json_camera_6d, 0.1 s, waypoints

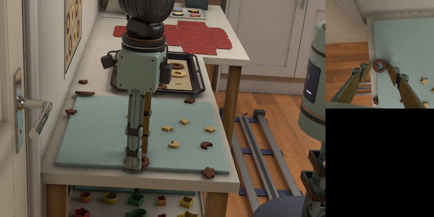R -56 93 1203, -7 92 39, 17 -38 91, 67. Camera 1399, 7 -92 -39
{"arm": {"position": [-0.056, 0.093, 1.203], "rotation": [-0.983, -0.129, 0.127, 0.167, -0.375, 0.912], "gripper": 0.067}}

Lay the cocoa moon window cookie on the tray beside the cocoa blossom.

{"arm": {"position": [-0.056, 0.097, 1.205], "rotation": [-0.981, -0.135, 0.140, 0.181, -0.373, 0.910], "gripper": 0.067}}
